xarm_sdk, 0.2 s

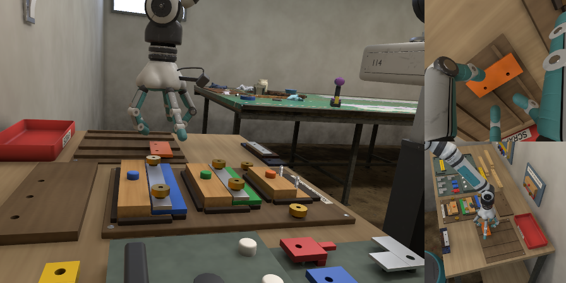R 616 -147 50, 0 0 -100, 100 -1 0, 59, tips 0 -37 139, 112 -36 130, 22 30 139, -22 30 139, -109 -35 133. Base. Camera 672 543 195, -24 -94 -23, -97 23 8
arm.set_servo_cartesian([616.0, -146.7, 49.8, 180.0, -0.2, 89.4])
arm.set_gripper_position(316)
arm.move_thumb(0.0, -37.2, 139.2)
arm.move_index(111.7, -36.1, 130.3)
arm.move_middle(22.4, 30.2, 139.2)
arm.move_ring(-21.8, 30.5, 139.3)
arm.move_little(-108.8, -34.9, 133.0)
base.move(0.0, 0.0, 0.0)

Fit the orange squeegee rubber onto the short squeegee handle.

arm.set_servo_cartesian([615.5, -146.8, 39.5, 180.0, -0.2, 89.4])
arm.move_thumb(0.0, -37.2, 139.3)
arm.move_index(113.1, -36.3, 128.8)
arm.move_middle(22.4, 30.1, 139.3)
arm.move_ring(-21.8, 30.6, 139.4)
arm.move_little(-112.5, -36.1, 129.2)
base.move(-0.1, 0.1, 0.0)
